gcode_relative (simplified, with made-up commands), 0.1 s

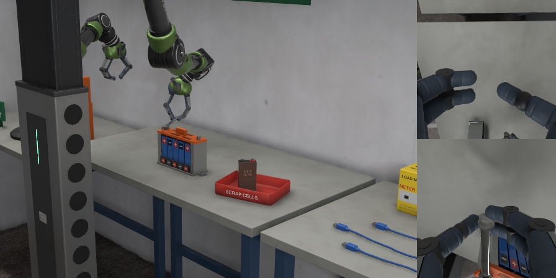R 437 57 134, -21 -5 -98, 65 -76 -10, 8, tips 0 -16 145, 12 7 144, -12 11 144. L 361 342 251, 0 0 -100, 99 -10 0, 22, tips 0 20 130, 12 -19 131, -12 -19 131. Base. Camera -1060 -1730 708, 66 70 -27, 73 -68 0

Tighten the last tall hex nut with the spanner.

T1 G91 G1 X4.7 Y-12.3 Z-0.1 A-0.1 B-0.2 C-4.8 S0.0
T2 G91 G1 X0.0 Y0.0 Z0.0 A0.0 B0.0 C0.0 S21.9
